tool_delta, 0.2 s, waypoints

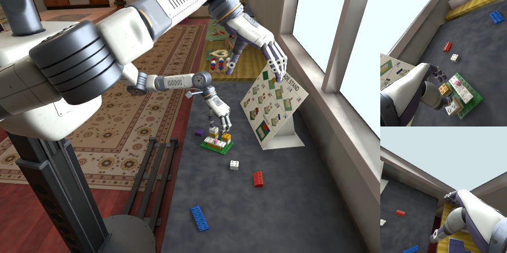R 139 243 573, 0 100 0, 95 0 -31, 96, tips 15 -12 123, 21 106 124, 4 106 125, -13 107 122, -28 104 102. L 86 639 908, -1 100 -1, -70 0 72, 48, tips 15 -15 124, 23 -78 126, 6 -78 125, -10 -40 61, -22 -39 56. Base. Camera 734, -3 57 82, 100 6 0

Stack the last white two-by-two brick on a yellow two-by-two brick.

R500500500 L516462508500500531499t500500500i500500500m500500500r500500504l500500503 B500500500
